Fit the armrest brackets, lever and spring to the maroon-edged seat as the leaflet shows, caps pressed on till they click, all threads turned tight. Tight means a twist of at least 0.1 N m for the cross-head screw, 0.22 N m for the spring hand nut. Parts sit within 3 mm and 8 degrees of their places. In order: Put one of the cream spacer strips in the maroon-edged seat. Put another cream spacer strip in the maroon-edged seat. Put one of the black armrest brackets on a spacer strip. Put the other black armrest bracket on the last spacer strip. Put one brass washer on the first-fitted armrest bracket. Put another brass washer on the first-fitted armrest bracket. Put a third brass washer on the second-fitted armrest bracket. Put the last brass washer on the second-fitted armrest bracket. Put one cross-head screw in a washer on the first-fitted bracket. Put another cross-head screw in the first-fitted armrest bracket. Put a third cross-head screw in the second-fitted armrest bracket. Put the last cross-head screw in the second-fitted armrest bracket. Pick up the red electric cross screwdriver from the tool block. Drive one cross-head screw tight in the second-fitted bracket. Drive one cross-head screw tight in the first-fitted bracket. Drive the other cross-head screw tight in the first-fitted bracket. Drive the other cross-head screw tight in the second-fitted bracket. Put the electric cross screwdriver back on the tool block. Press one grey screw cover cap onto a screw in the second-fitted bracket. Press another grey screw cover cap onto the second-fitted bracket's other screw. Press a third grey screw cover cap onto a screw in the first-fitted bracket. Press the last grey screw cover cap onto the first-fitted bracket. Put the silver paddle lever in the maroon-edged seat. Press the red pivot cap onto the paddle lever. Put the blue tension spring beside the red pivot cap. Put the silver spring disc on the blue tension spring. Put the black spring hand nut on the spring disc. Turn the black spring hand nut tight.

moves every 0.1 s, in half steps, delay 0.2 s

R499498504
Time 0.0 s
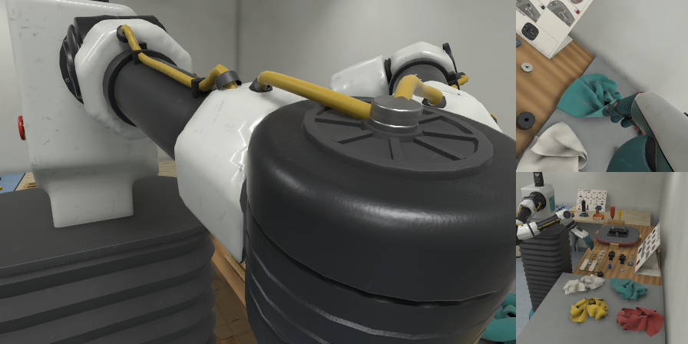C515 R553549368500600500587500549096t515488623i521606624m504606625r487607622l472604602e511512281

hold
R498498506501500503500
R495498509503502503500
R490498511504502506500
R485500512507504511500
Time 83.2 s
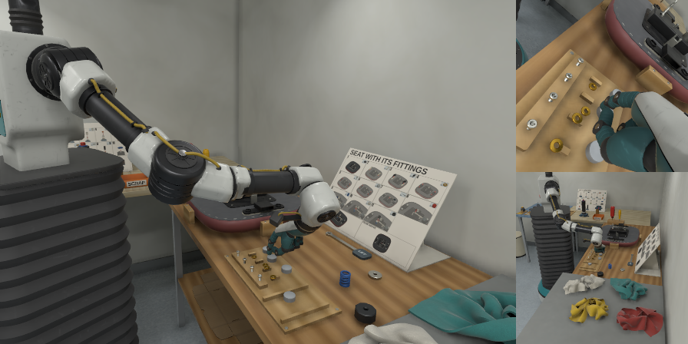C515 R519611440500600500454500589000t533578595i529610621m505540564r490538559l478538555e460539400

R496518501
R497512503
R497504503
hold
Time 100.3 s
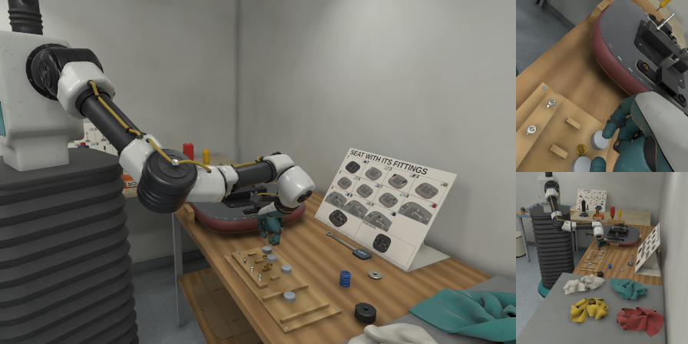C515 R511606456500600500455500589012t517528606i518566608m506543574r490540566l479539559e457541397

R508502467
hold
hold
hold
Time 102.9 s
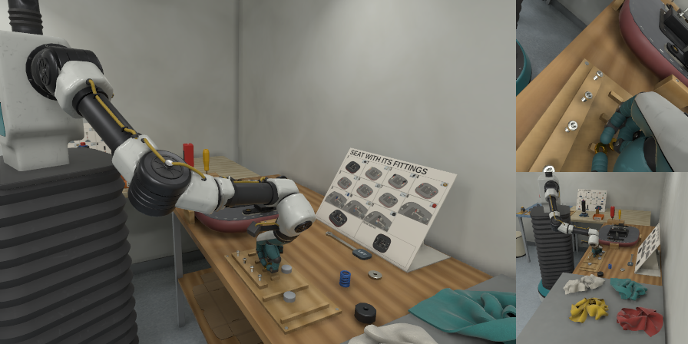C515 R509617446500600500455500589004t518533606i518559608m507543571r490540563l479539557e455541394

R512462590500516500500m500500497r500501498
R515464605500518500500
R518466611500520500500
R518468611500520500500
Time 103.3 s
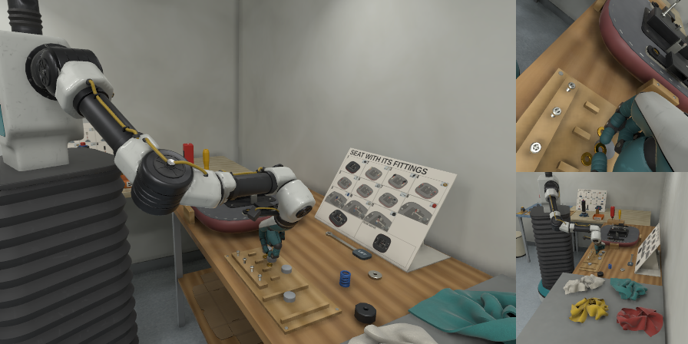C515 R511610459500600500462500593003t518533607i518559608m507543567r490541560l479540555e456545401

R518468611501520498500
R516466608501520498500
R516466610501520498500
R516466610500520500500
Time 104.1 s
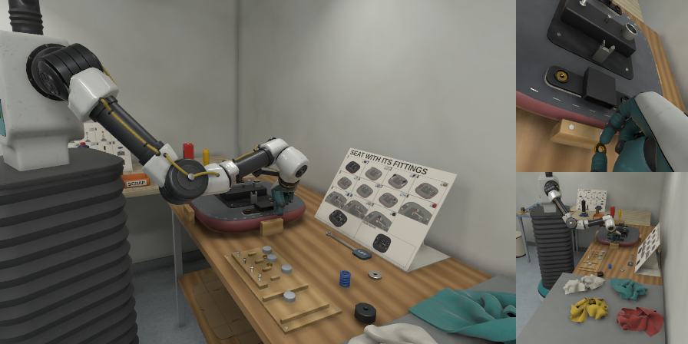C515 R519598504499600500490500599003t518533606i518559608m507543567r490541560l479540555e456553443

R514490592501518498500m500501498r500501498l500501498
R509494565501514498500t500504498m500500497r499501498
R504496536m500500497r499501498l500501498
Rt500503498r500501498
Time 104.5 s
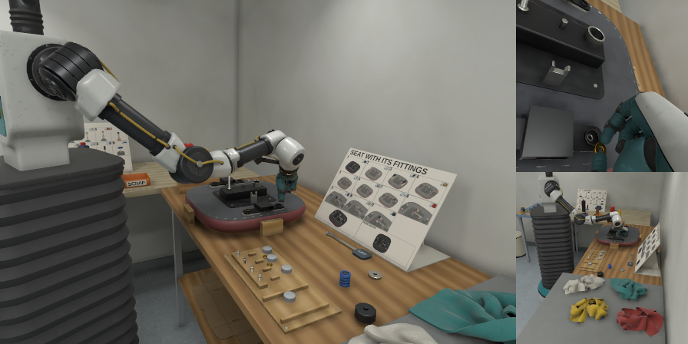C515 R523596524499600500503500600004t518533606i518559608m507545565r490542559l478541553e456547461

R499496502t500502499i501497499m500500501r500500499
Rt499501499m500500503r500499501l501499501
Rr500499503l501498502
Ri500497498m500500503l501499503
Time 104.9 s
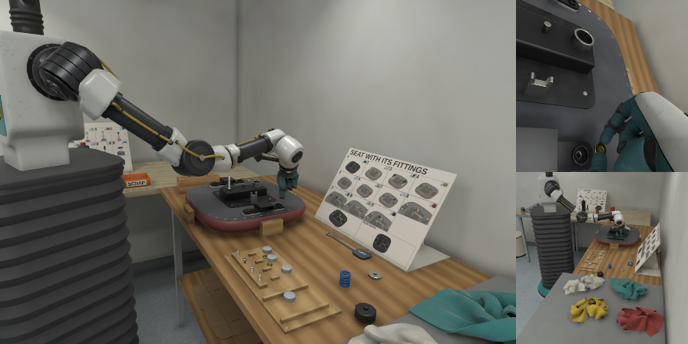C515 R523596527500600500505500600004t518533607i519559608m507544564r490542557l478542551e456546463

R492504497
R489514496
R485522495
R487524495
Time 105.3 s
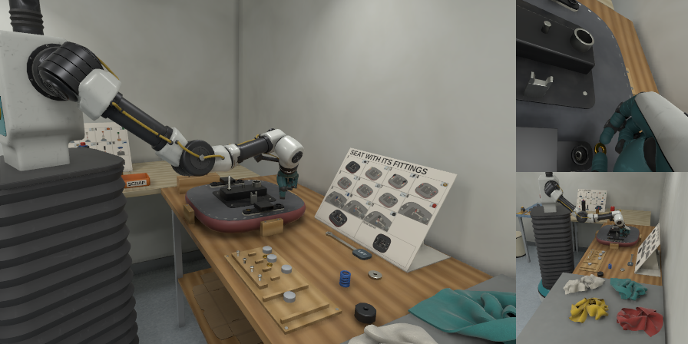C515 R523597527500600500505500600004t517533607i518559608m507544567r490542560l479541554e456547463

R491520497
R494514498
hold
hold
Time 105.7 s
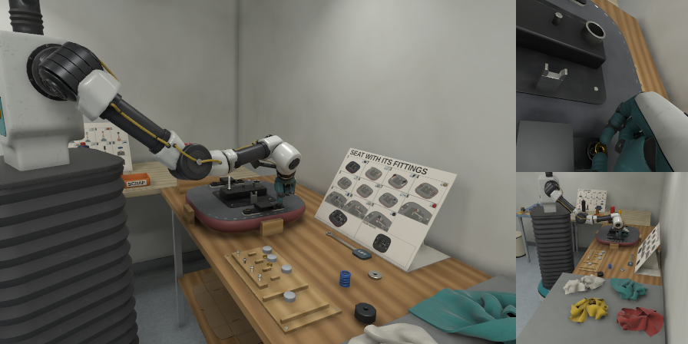C515 R521603526500600500505500600004t517533607i518559608m507544568r490542560l479541554e454549462

R496498499
hold
hold
R496498499
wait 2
R496498499t500501499i500498499
Rt501500500i500499500
Rt500497500i500502500
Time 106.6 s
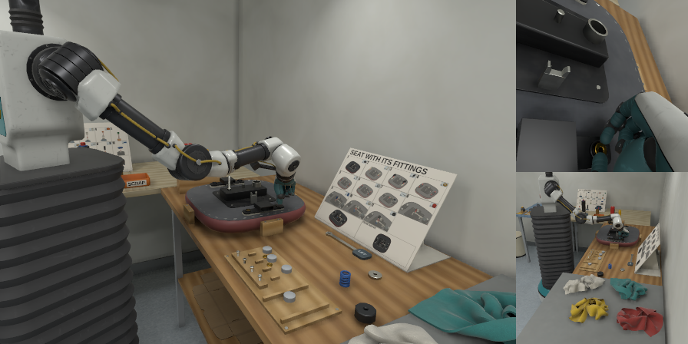C515 R521603526500600500505500600004t517533607i518559608m507544568r490542560l479541554e454549462

Rt500495501i500504500
Rt499493501i499508500m500500502r500499502l500499501
Rt500494501i499508500m500499504r500500502l500500502
Rt500498499i499504500m500499505r500500502l500500503
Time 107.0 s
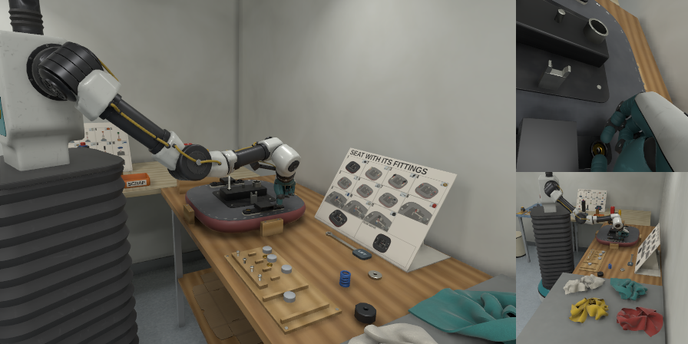C515 R521603526500600500505500600011t517528607i518563607m507544568r490541560l479540555e454549462

Rt501501499i500500501r500500502l500500502
R496486499500502500500t500502499i500499500m500500502r500500502l500500502
R498472495i500499500m500500501r500500502
R505468474500510500500t500501500m500500501r500500502l500499501
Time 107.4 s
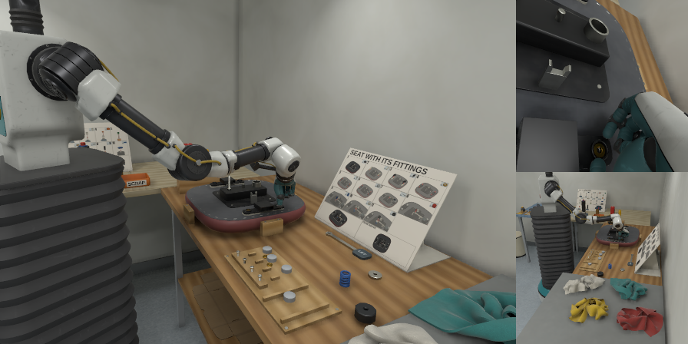C515 R521603526500600500505500600013t517527606i517566608m507543573r490541563l478540558e454549462

R517480440500524500500
R524498411500534500500r500499501l500499501
R528508398501538498500r500499501
R529512396500540500500l501500501
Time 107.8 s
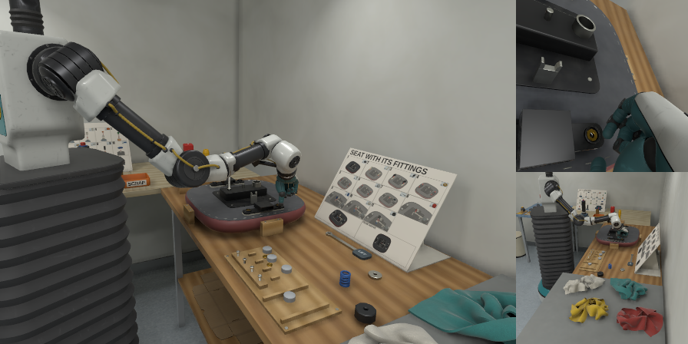C515 R524599516500600500520500598012t517528606i517566608m507543574r490541565l478539559e454554451

R530512398500540500500
R530512400500540500500
R528514398500540500500
R528514398500540500500
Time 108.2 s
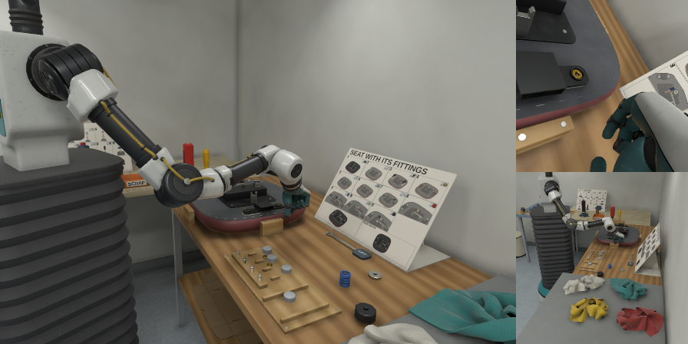C515 R531603494500600500546500589012t517528606i517566608m507543574r490540566l479539560e453557431

R529514396500540500500
R528512398499540497500
R529512396499540497500
R528512398500540500500
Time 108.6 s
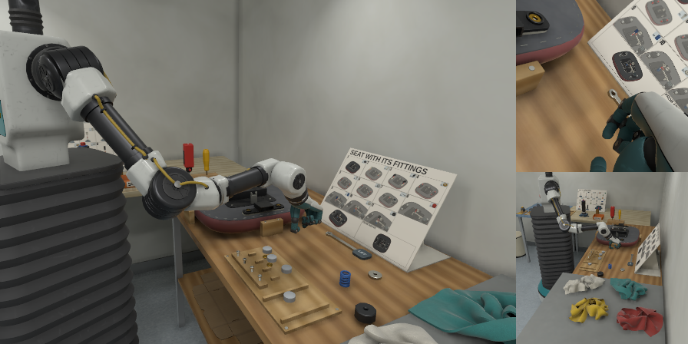C515 R537606473500600500569500572012t517528606i517566608m507543574r490540566l479539560e452555414

R529512402500540500500
R524510417498534499500
R517506440498524499500
R508502465500514500500
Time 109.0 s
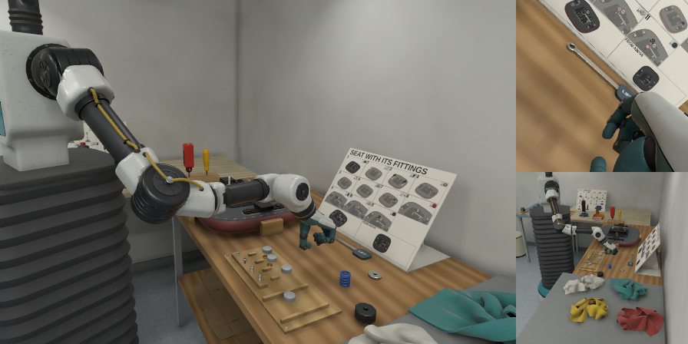C515 R543609453500600500586500551012t517528606i517566608m507543574r490540566l479539560e451550403

hold
hold
hold
B501503497
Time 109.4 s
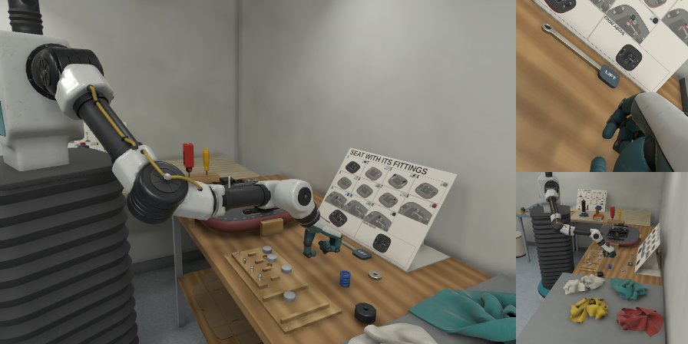C515 R544610449500600500589500545012t517528606i517566608m507543574r490540566l479539560e451549401

B504513489
R497496501 B508527479
B511539469
B514549461
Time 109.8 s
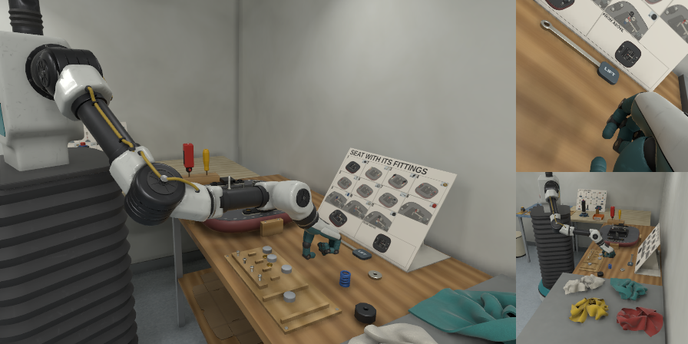C515 R541610447500600501590500543012t517528606i517566608m507543574r490540566l479539560e446549403

B517555456
R499498502 B518557454
B517554456
B515549460
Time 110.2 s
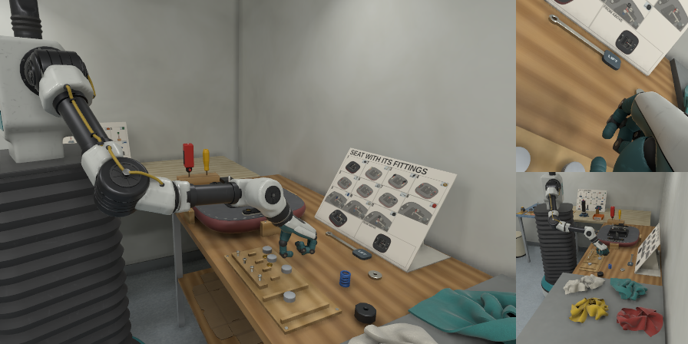C515 R524609446500600500595500531012t517528606i517566608m507543574r490540566l479539560e426549413

B512539468
B508528477
B504514488
hold
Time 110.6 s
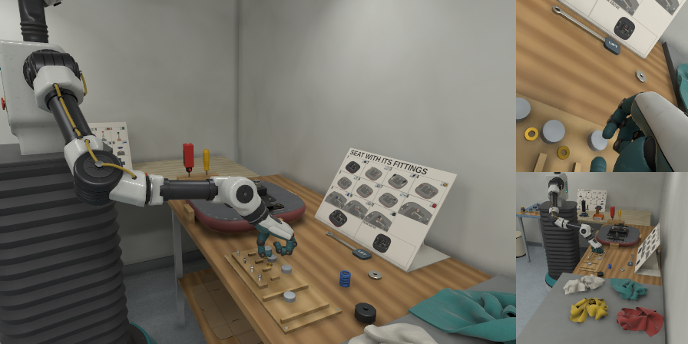C515 R513610446500600500598500521012t517528606i517566608m507543574r490540566l479539560e411549423

hold
hold
hold
hold
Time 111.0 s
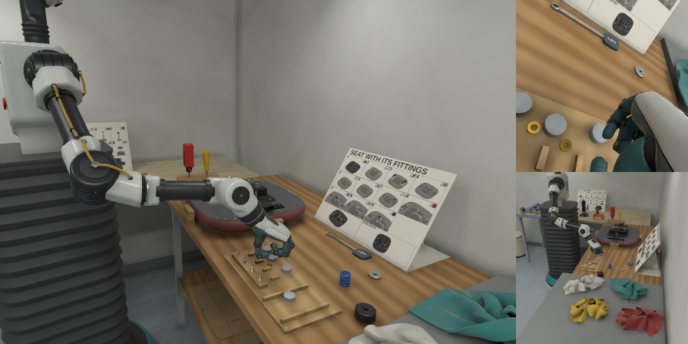C515 R513611444500600501598500520012t517528606i517566608m507543574r490540566l479539560e411549423

R496494505498500499500
hold
hold
hold
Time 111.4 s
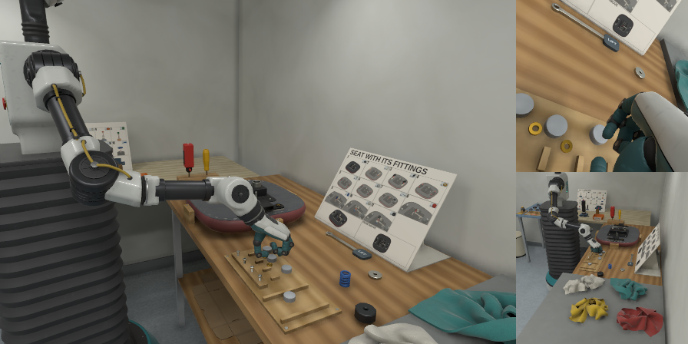C515 R512610445500600500598500520012t517528606i517566608m507543574r490540566l479539560e410549423

hold
R495506513
R491518524
R490534535500498500500
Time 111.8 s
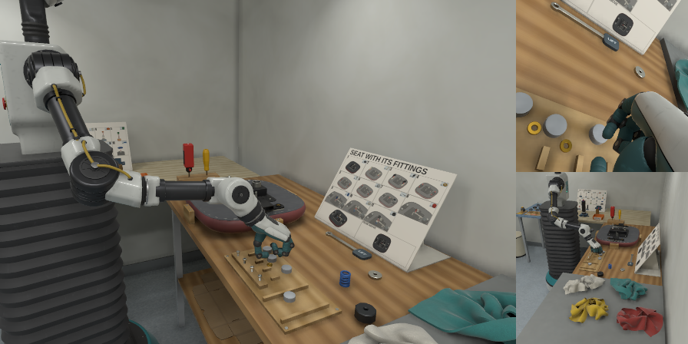C515 R512610445500600500598500520012t517528606i517566608m507543574r490540566l479539560e410550424

R492540535
R494538523
R497526509
R497514501
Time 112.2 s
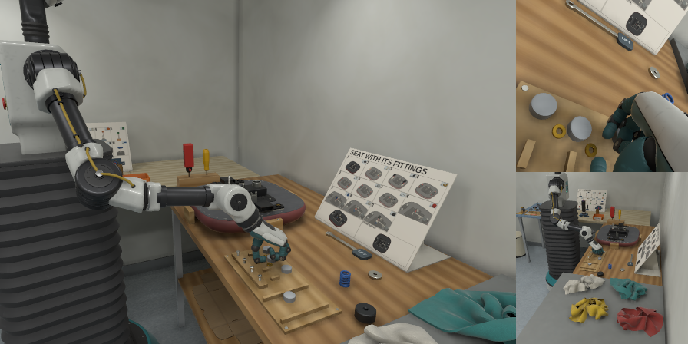C515 R511618452500600500598500521012t517528606i517566608m507543574r490540566l479539560e409556431

R497504501
hold
hold
Rt500505500i500496501
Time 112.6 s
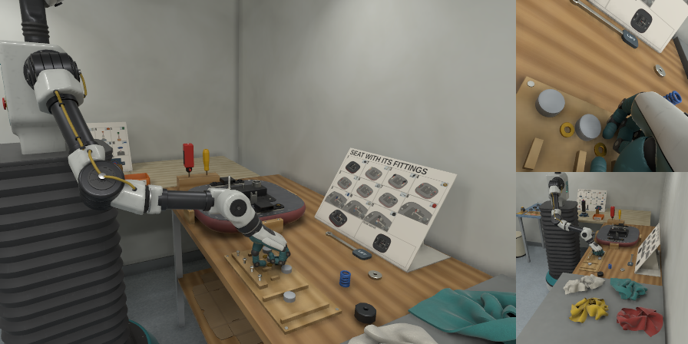C515 R511620452500600500598500521012t517528606i517566607m507543574r490540566l479539560e409556433

hold
Ri500496500
Ri500495500
Rt500501500
Rt500502500i500496500
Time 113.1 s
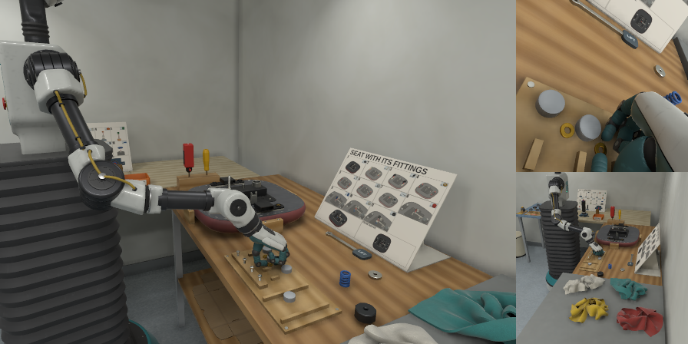C515 R511620452500600500598500521005t517533606i518562607m507543574r490540566l479539560e409556433

Rt500501500i500500501
Rt500500499i500498499r500500499l500500499
Rt501502498i501497498m500500497r500500497l500500497
hold
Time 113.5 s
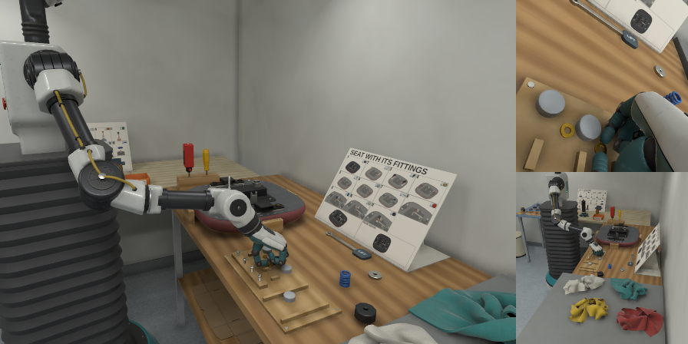C515 R511620452500600500598500521003t517533607i518559608m507543574r490540566l479539560e409556433

R497490501t501504498i501496499m500500497r500500497l501500497
R497474503m500500497r500500497
R491456520500492500500m500500497r500500497l501501498
R480446550500480500500t500504498i500495498m500500497r500500497l500500498
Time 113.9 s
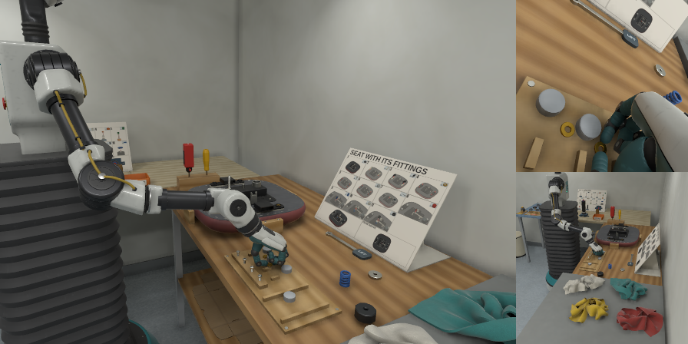C515 R511620452500600500598500521003t518533606i519559607m507543570r490540562l479539556e409556431

R470444578500470500500
R461448596500464500500m500500497r500501497l500500498
R456454603500462500500
R458458606500460500500m500500497l500501498
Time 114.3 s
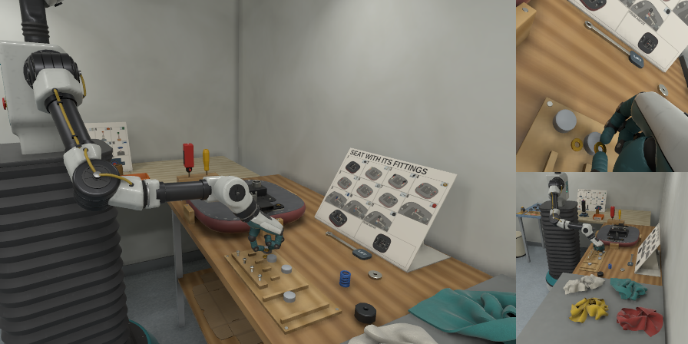C515 R507610463500600500593500536003t518533606i518559608m507543567r490540559l479539554e407555429

R458458606502460501500
R458458606502460501500m500501498r499501499l500501499
R458458606500460500500
R458456606500460500500
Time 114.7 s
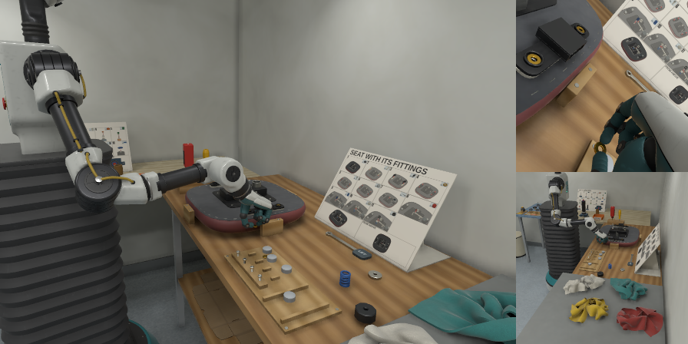C515 R498602484500600500580500560003t518533606i518559608m507543564r490541557l479540552e407560436

R458456606499460502500m500501500r500502499l500501499
R458458604499460502500
R458458606502460501500
R458458604502462501500
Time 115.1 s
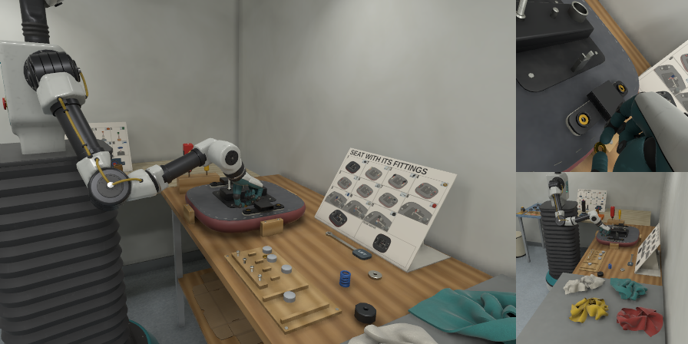C515 R490594505500600499560500580003t518533606i518559608m507545563r490543556l478542551e408565453

R456456605500460500500
R456456603500460500500
R456460603499460502500
R458460606499460502500
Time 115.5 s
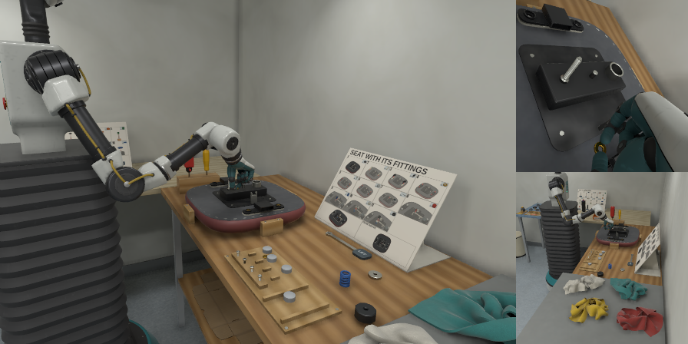C515 R482585527501600500536500593004t518533606i518559608m507545563r490543556l478542551e409566474

R458470606500460500500
R456486605500460500500
R456506605500460500500
R456520605500460500500
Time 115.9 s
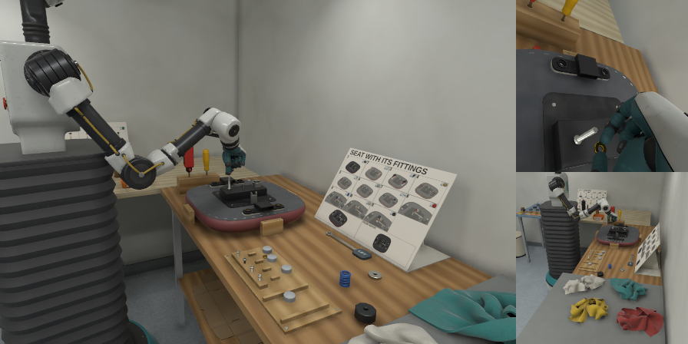C515 R474579548500600500508500600004t518533606i518559608m507545563r490543556l478542551e408561496

R457532601500462500500
R458542600502464501500
R459548596503464499500
R460550594501464498500
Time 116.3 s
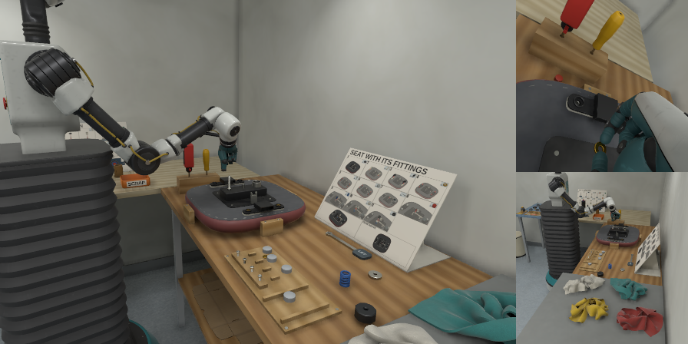C515 R465585570500600499480501598004t518533606i518559608m507545563r490543556l478542551e406553512

R465542581501470498500
R475528559501478498500
R486514533503488499500
R493504512
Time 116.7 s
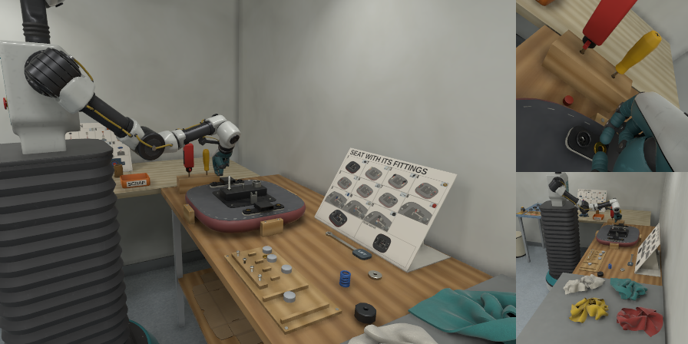C515 R458595587500600499458500591004t518533606i518559608m507545563r490543556l478542551e408543522

hold
R496498499500500500500
R498496499
hold
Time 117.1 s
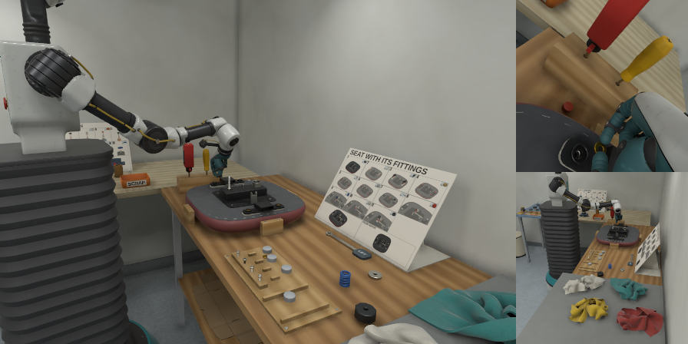C515 R457596590500600500454500589004t518533606i518559608m507545563r490543556l478542551e409542523

R498498499
R494506498
R491514495
R490520492
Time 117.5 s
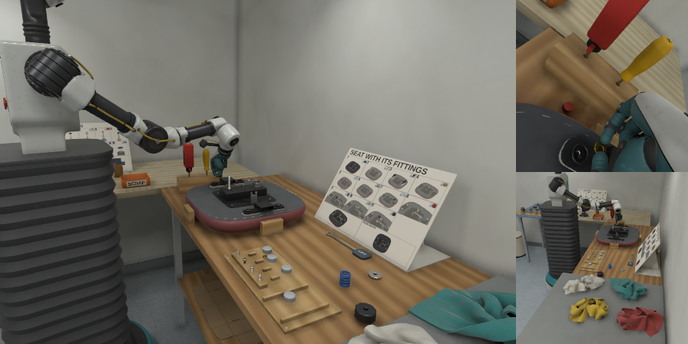C515 R457596590500600500454500589004t518533606i518559608m507545563r490543556l478542551e409542522

R489524490
R492522493
R495516496
hold
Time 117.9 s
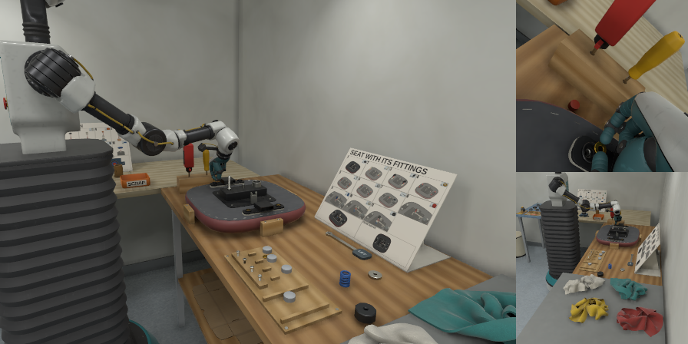C515 R456601589500600500454500589004t518533606i518559608m507545563r490543556l478542551e407544521

hold
hold
hold
R497504497
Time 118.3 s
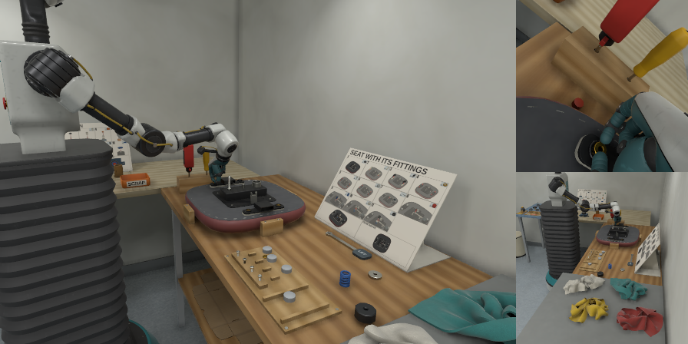C515 R456602589500600500454500589004t518533606i518559607m507545563r490543556l478542551e408544521

hold
hold
R495502496
hold
hold
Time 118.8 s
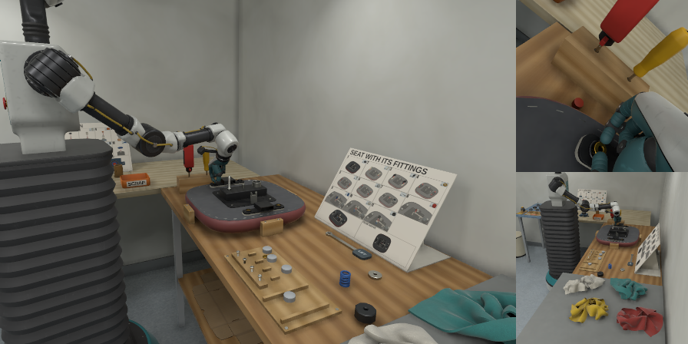C515 R456602588500600500454500589004t518533606i518559607m507545563r490543556l478542551e407545521

R495504496
hold
hold
R497496501500500500500
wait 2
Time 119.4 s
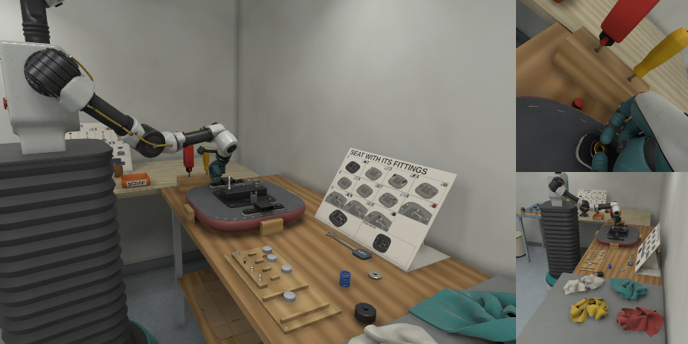C515 R455602588500600501454500589004t518533606i518559607m507545563r490543556l478542551e407545521

hold
Rt500503499
Rt500502499i500498499
Rt500499500i500501500
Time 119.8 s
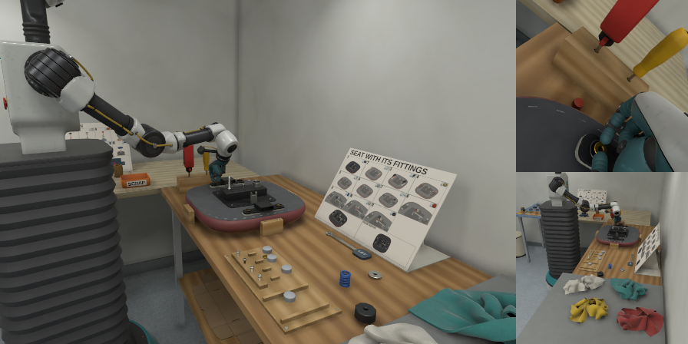C515 R456602588500600501454500589004t518533606i518559608m507545563r490543556l478542551e407545521

Rt500497501i500503500
Rt500495501i499505500
Rt500496499i499507500m500499504r500499502l500499501
R498498499t500496499i499505500m500498507r500498506l501498505
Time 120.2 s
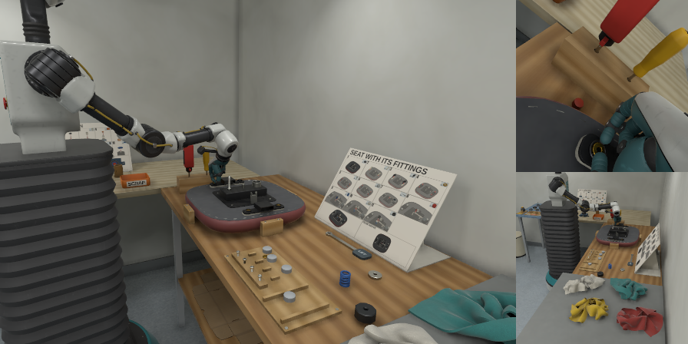C515 R456602588500600501454500589006t517531607i518560607m507545563r490543556l478542551e407545521

Rm500498507r500499504l500499504
Rt500499500m500500506r500497504l501498504
R497486497t500501500m500501504r500498504l501498503
R497474490500502500500l501499503
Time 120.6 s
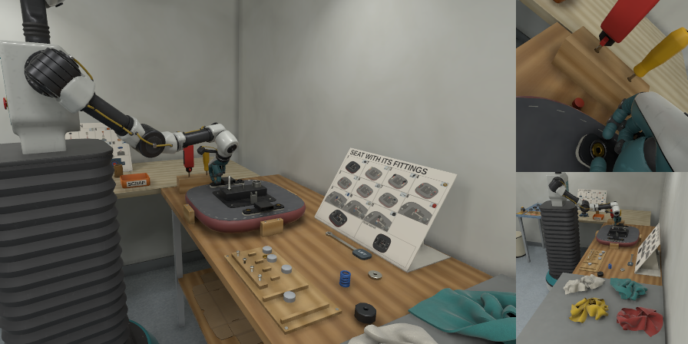C515 R456602588500600501454500589013t518527606i517566607m507543570r490542560l478540555e407545521

R508460467500512500500m500500502
R524448434498522499500r500500502l500500501
R536440413498530499500l500500501
R540438406500532500500r500501501l500500501
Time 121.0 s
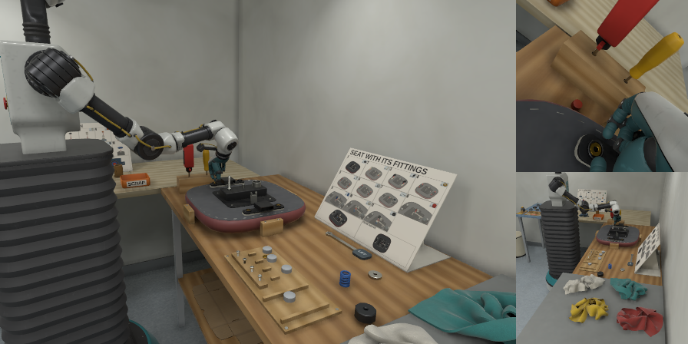C515 R457597584500600501459500591012t518528606i517566607m507544574r490540564l479539558e405550517

R541440404500532500500r500501501
R541442404499534502500
R540452402499534502500
R542466396499536502500
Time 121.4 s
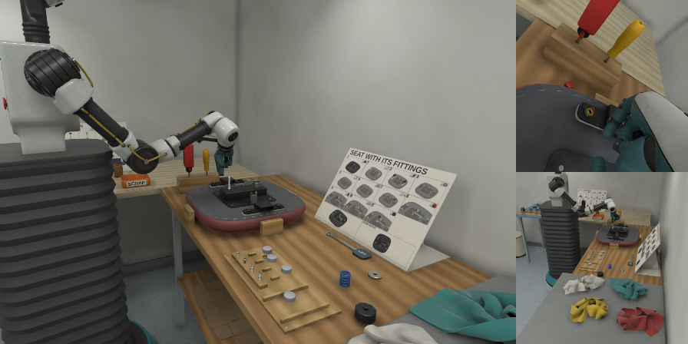C515 R465585564501600501481499598012t518528606i517566607m507543574r490540566l479539559e406558504

R543488392498538499500
R545506393498538499500
R544520395500536500500
R544528397500536500500
